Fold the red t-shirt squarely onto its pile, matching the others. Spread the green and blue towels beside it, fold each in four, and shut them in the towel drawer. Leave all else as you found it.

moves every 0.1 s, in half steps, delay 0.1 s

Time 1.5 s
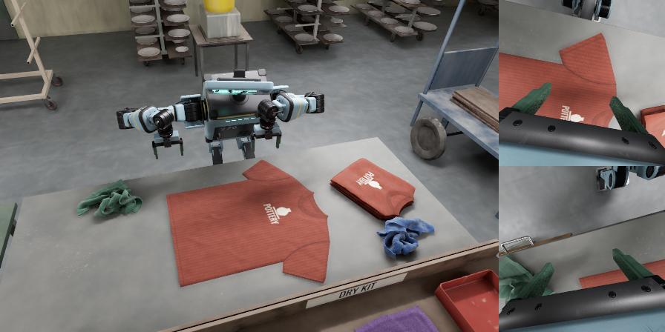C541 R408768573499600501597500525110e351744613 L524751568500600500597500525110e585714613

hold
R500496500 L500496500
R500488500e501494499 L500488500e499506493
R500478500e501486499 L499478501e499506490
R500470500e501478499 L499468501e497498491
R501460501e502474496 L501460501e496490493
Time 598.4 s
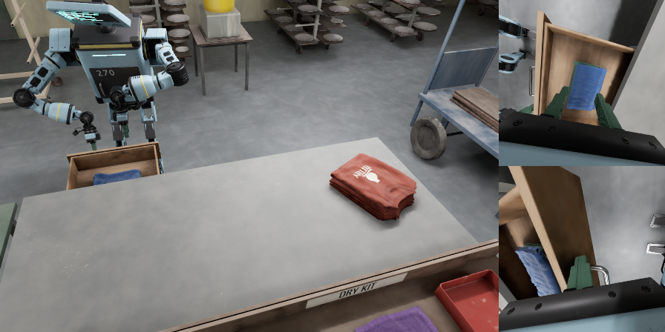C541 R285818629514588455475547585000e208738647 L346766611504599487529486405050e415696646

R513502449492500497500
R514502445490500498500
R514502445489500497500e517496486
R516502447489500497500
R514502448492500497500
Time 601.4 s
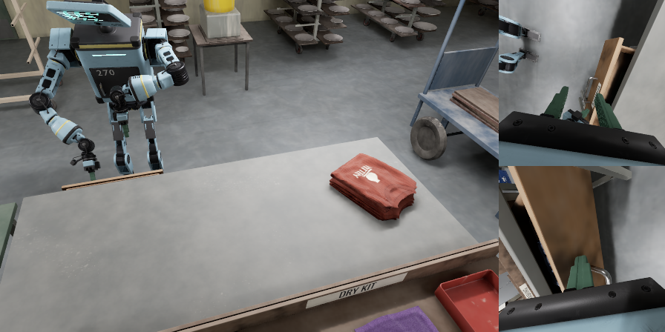C541 R304818565521572434479569569000e237737633 L346766611504599486529486405050e415696646

R509506451
R509506454
R507506458499500501500
R504506463497500500500
R502504470
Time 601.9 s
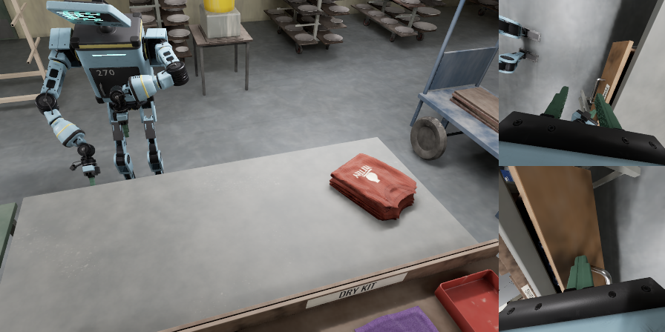C541 R307818556521571433480570568000e245737632 L347766611504599486529486405050e415696646

R499506476
R499506482
hold
hold
R496506487
R498506486
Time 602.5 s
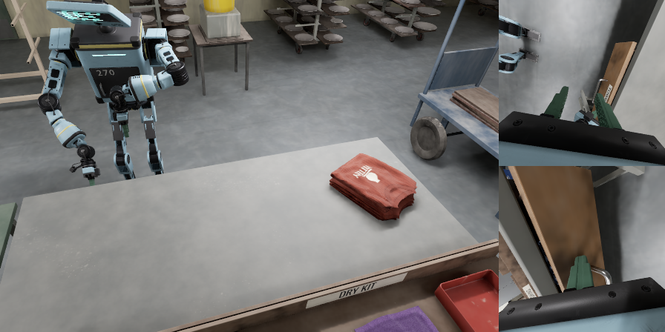C541 R308818554521571432480571568000e248737632 L346766611504599486529486405050e415696646

R499506482
R499506479
R501506477
R501506477
R502506479
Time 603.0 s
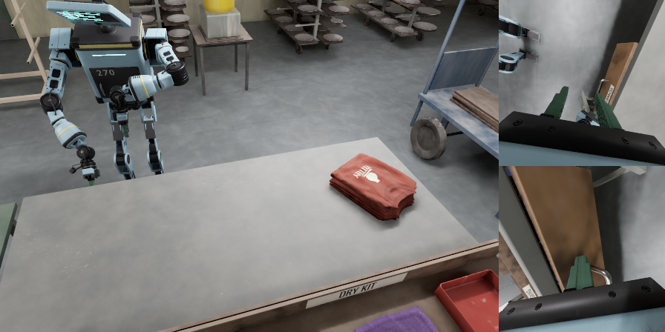C541 R309818550521571433480571568000e251737632 L347766611504599486529486405050e415696646

R501506480
R501506480
R502504479499500501500
R501506483
R500506486
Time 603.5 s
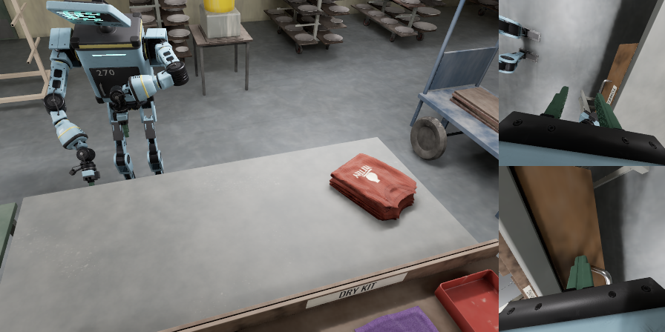C541 R310818547521571432480571568000e256737632 L346766611504599486529486405050e415696646

hold
hold
hold
R496504498
R493502510501500501510
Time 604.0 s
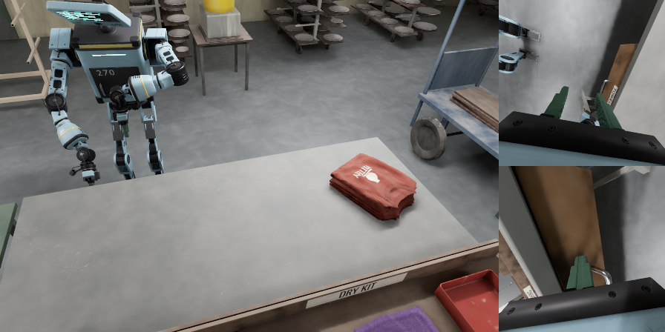C541 R309818547520571432480571568000e255737632 L347766610504599487529486405050e415696646

R488498531503500500507
R484488550503500500511e438486495
R481478562504500502500e431478494
R481470565508500503509
R480464566513500505500
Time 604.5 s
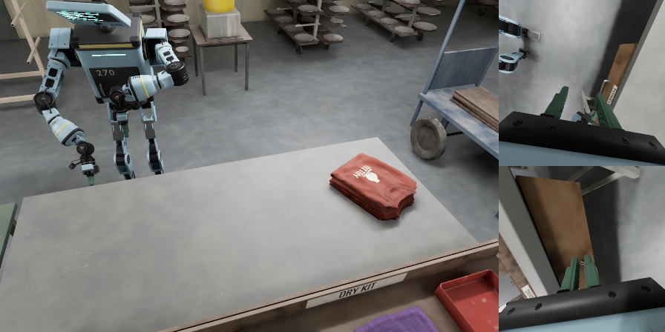C541 R305814560519574435479568570020e240733631 L346766610504599487529486405050e415696646

R481454562514500503509
R481448556515500505500
R483446552515500505510
R484442550515500505500
R486438546517500503508e466448493
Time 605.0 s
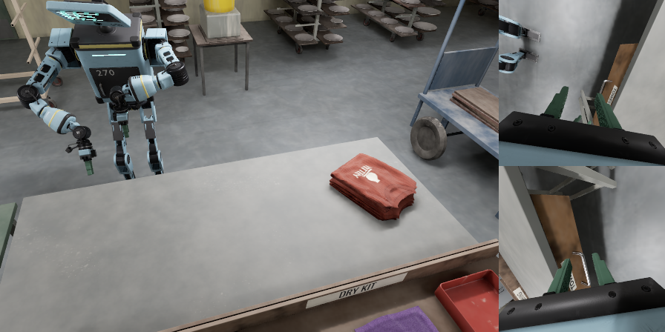C541 R300798577516583447476556580046e226722629 L347766610504599487529486405050e415696646

R489438541518500499500e468448495
R492440538520500492506
R493444534522500485500
R498444530522500479506
R499446528522500477500
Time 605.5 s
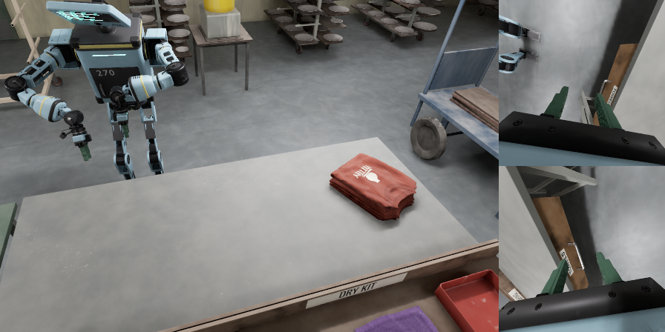C541 R298784586525589461481544588059e216712631 L347766610504599487529486405050e415696646

R501446527521500475506
R499446525521500475500
R501446524522498477506
R504446519522498477500
R505448517522500477504
